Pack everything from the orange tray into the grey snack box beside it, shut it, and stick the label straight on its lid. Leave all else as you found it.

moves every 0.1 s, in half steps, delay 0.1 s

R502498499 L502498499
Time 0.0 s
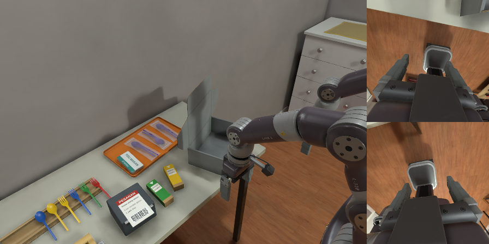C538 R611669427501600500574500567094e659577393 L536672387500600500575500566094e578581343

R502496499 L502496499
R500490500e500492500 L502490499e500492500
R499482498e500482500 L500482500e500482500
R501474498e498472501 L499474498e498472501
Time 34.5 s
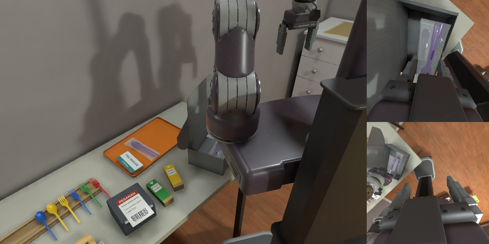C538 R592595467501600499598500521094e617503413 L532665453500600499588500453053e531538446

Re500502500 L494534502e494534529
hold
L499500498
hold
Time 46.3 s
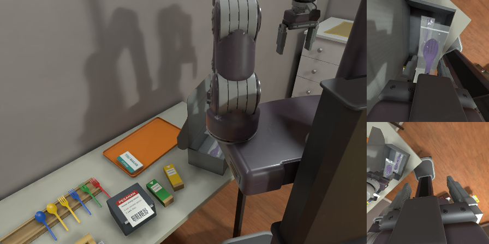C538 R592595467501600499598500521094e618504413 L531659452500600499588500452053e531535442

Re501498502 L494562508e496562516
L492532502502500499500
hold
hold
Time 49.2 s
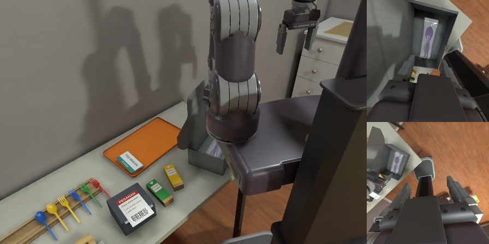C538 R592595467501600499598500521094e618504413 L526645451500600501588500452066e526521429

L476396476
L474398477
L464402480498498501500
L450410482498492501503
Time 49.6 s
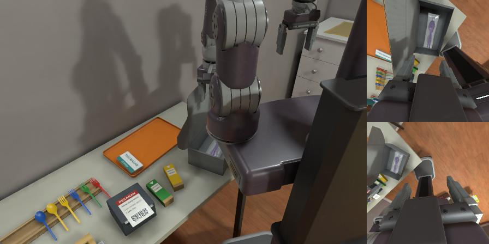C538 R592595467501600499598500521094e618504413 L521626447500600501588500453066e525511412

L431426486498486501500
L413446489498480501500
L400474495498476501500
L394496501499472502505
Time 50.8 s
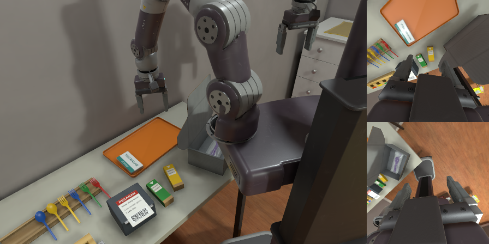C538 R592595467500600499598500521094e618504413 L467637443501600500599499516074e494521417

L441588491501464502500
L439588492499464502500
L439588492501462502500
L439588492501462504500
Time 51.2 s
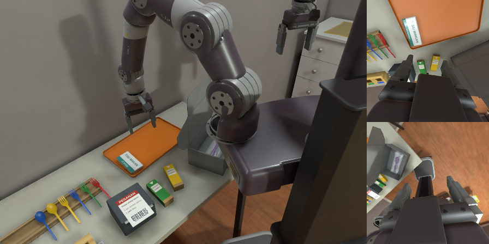C538 R592595467500600499598500521094e618504413 L456654442501600500592499538074e483533421

L441588491501464504500
L443586492501466502500
L452572494501470502500
L463552495501478502500
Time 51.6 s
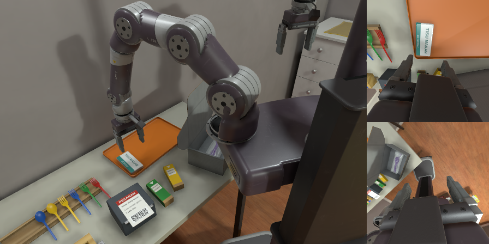C538 R592595467501600499598500521094e618504413 L442674440501600500578499563074e468554423

L480528496501488502500
hold
hold
hold
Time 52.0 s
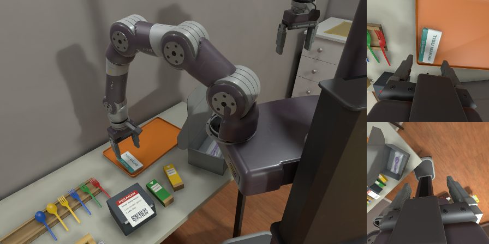C538 R592595467501600499598500521094e618504413 L439678440501600500575499567074e466558423

hold
hold
L497524505500500500464
L493550511500500500460
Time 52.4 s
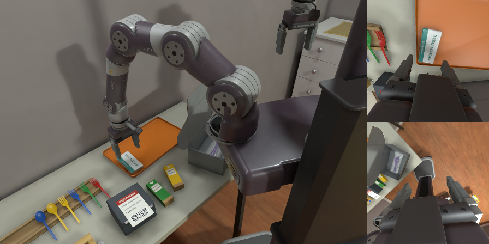C538 R592595467501600499598500521094e618504413 L439680441501600500575499567059e466560423

L491562511501502502461
L494560506501502502500
L497546503
L500528500
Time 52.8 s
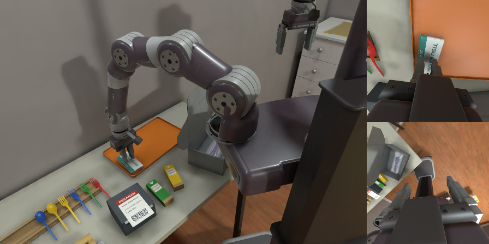C538 R591595467501600499598500521094e618504413 L437692442501600500575500566020e463572425

L502510499
hold
hold
hold
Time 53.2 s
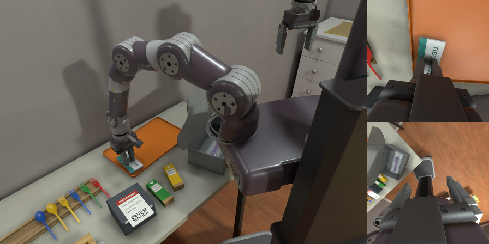C538 R592595467501600499598500521094e618504413 L437694442500600500575500566020e463574426

L501502498
hold
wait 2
L504502499
hold
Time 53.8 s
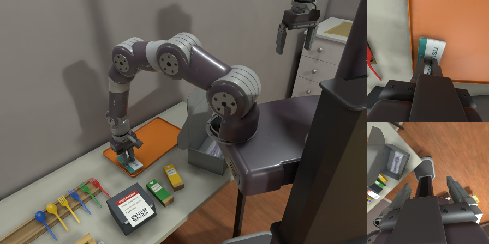C538 R592595467501600499598500521094e618504413 L437694442500600500575500566020e463574425

L502502499
hold
hold
hold
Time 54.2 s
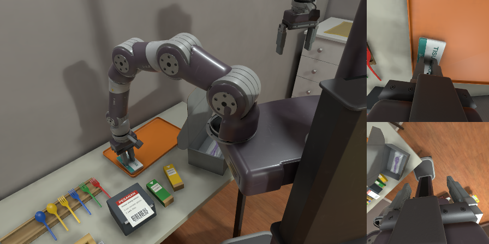C538 R592595467501600499598500521094e618504413 L437695442500600500575500566020e463574426

L502502499
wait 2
L509500503
L516500510
L519500513
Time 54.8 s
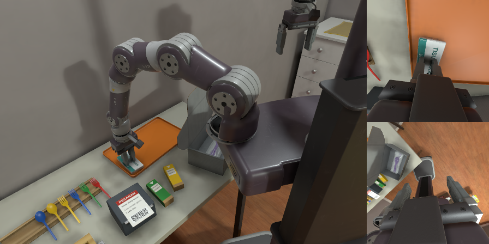C538 R592595467501600499598500521094e618504413 L438695443500600500575500566020e464574427

L519496513500500500517
L513478509
L507456502500500500540
L502446499500500500535
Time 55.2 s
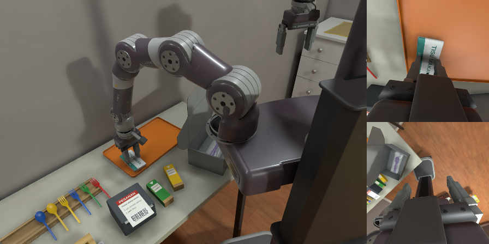C538 R592595467501600499598499521094e618504413 L441690445500600500575500566067e466570428

L502450499
L504470499
L504488499
hold
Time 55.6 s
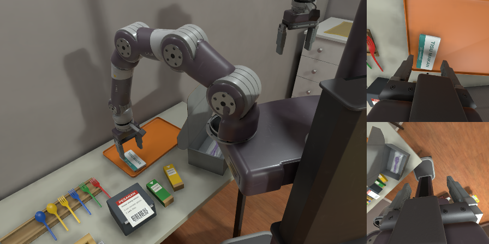C538 R592595467501600499598500521094e618504413 L441684445500600500575500566072e467564427

hold
L501516498
L501534496500500500497
L501540496
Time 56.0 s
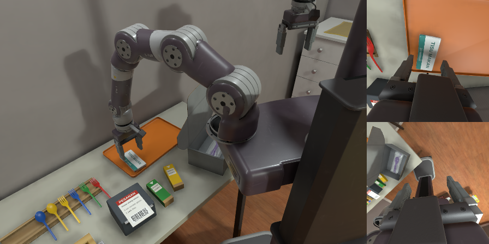C538 R592595467501600499598500521094e618504413 L441686445500600500575500566070e467565427

L501538496
L501534498
L502528499
L502516499
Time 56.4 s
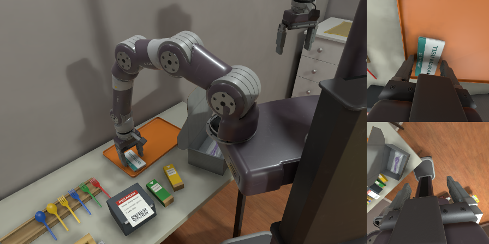C538 R592595467501600499598500521094e618504413 L441696445501600500575500566069e465575428

hold
hold
L502496499501500502497
L502498499500500500496
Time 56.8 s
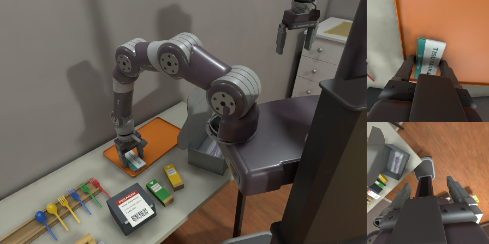C538 R592595467501600499598500521094e618504413 L441696445500600500575500566066e465575428

L502498499500500500497
hold
L501496498500500500497
hold
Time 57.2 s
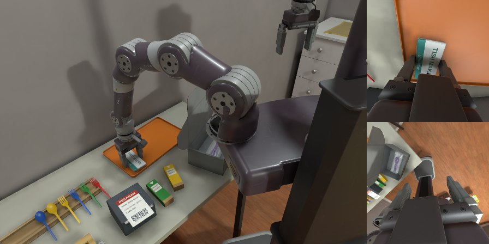C538 R592595467501600499598500521094e618504413 L441696445500600500575500566060e465576428

L502498499500500500497
L504498499
L504498499501500502497
hold
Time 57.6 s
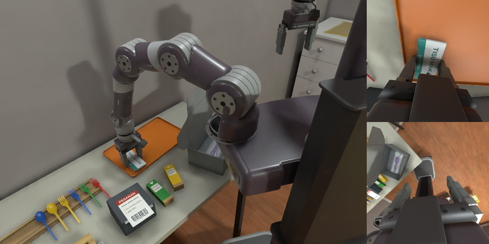C538 R592595467501600499598500521094e618504413 L441696445500600500575500566054e465575428

L501496498500500500497
hold
L502498499
hold
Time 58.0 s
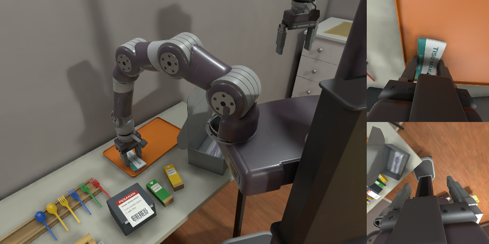C538 R592595467501600499598500521094e618504413 L441696445500600500575500566052e465575428

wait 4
L504496499
hold
hold
hold
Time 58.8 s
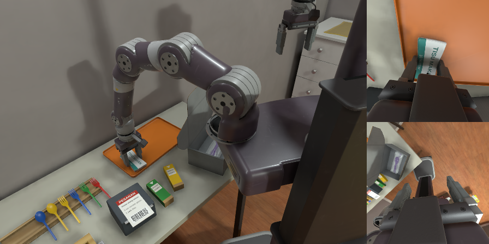C538 R592595467501600499598500521094e618504413 L441696445500600500575500566052e465575428

L503470497
L506438498500502500500
L516414499500508500500
Re500502500 L531404499500518500500e521406500
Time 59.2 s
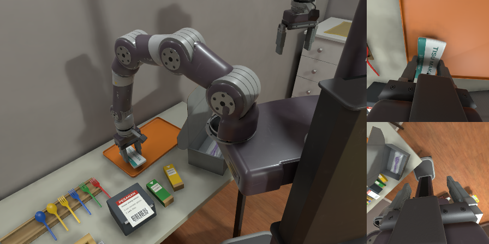C538 R592595467501600499598499521094e618504413 L442686445500600500577500564052e467565428

L546400499500526500500
L554402500499532498500
L559404501499534498500
L561406500499534498500
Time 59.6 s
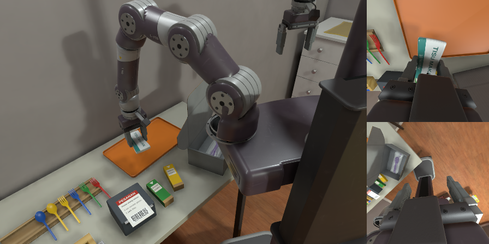C538 R592595467501600499598499521094e618504413 L451668445500600500587500549052e473549427

L560406498499534498500
L558406499499534498500
L558406499499534498500
L558406499499534498500
